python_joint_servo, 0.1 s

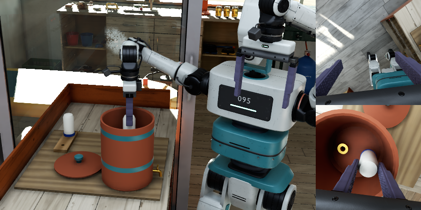R joints -8 105 30 119 -66 101 -91, 325 -378 245, 0 0 -100, -79 -61 0, 47. L joints 159 8 -140 56 -21 111 -151, 416 146 501, 0 0 -100, 0 -100 0, 128. Torso joints 386. Base. Camera 1486 490 945, -77 -49 -40, -55 84 3
right.servo_j([-0.132, 1.834, 0.526, 2.080, -1.146, 1.765, -1.586])
right.gripper.move(0.047)
left.servo_j([2.780, 0.141, -2.440, 0.979, -0.360, 1.941, -2.633])
left.gripper.move(0.128)
torso.move(0.386)
base.move(0.000, 0.000, 0.000)

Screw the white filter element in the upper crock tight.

right.servo_j([-0.123, 1.855, 0.503, 2.073, -1.134, 1.753, -1.122])
right.gripper.move(0.044)
left.servo_j([2.780, 0.141, -2.440, 0.979, -0.360, 1.941, -2.634])
